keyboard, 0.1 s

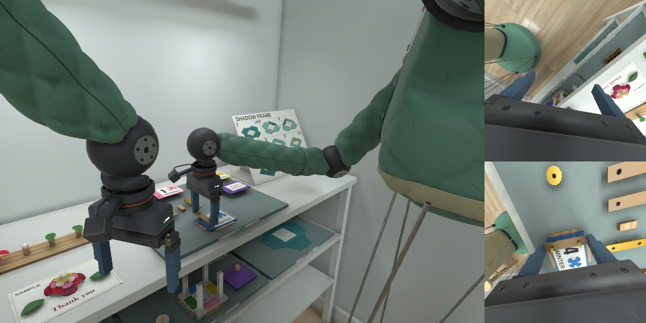R -97 395 712, 0 100 0, -69 0 73, 80. L -154 306 359, 0 100 1, -96 0 27, 110. Base. Camera 442, 1 31 95, 100 -3 0

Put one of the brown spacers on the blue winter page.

R> f3 x6
